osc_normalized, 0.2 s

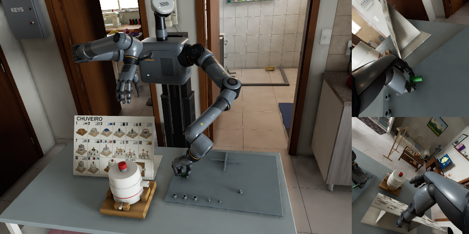R 505 24 1231, 0 0 -100, 100 0 0, 96, tips 17 -13 122, 29 106 123, 6 107 125, -18 107 121. L 579 263 872, 0 0 -100, -7 100 0, 6, tips 16 -31 123, 25 -64 124, 6 -44 66, -13 -41 58. Camera 1485 629 1717, -81 -33 -48, -34 94 -8

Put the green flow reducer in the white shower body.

[0.000, 0.000, 0.000, 0.000, 0.000, 0.000, -1.00, 0.000, 0.000, 0.000, 0.000, 0.000, 0.000, 0.000, 0.000, 0.000, 0.000, 0.000, 0.000, 0.031, -0.006, 0.140, -0.009, 0.012, 0.057, 1.00, 0.010, 0.001, -0.004, 0.000, 0.000, 0.000, 0.000, 0.000, -0.015, 0.000, 0.000, 0.000]
